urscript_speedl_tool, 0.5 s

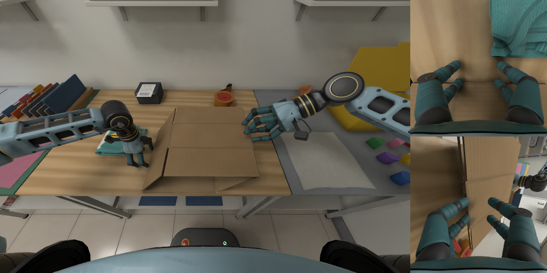R 143 328 282, -76 65 0, -65 -76 0, 32, tips 18 -24 131, 19 24 130, -19 23 131, -19 -24 131. L -245 484 282, -1 100 0, 0 0 100, 60, tips 18 38 131, 19 -38 131, -19 -38 131, -19 38 131. Base. Head 0 52. Camera 501, 0 78 62, 100 0 0

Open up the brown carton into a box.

speedl(in_tool([0.000, 0.029, 0.009, 0.00, 0.00, 0.00]), a=5) # right
rq_move(183) # right
set_thumb([0.000, 0.000, 0.000]) # right
set_index([0.000, 0.000, 0.000]) # right
set_middle([0.000, 0.000, 0.000]) # right
set_ring([0.000, 0.000, 0.000]) # right
speedl(in_tool([0.001, 0.000, 0.000, 0.00, 0.00, 0.00]), a=5) # left
rq_move(117) # left
set_thumb([0.000, 0.000, 0.000]) # left
set_index([0.000, 0.000, 0.000]) # left
set_middle([0.000, 0.000, 0.000]) # left
set_ring([0.000, -0.001, -0.002]) # left
set_base([0.000, 0.000, 0.000])
set_head([0.00, 0.00])
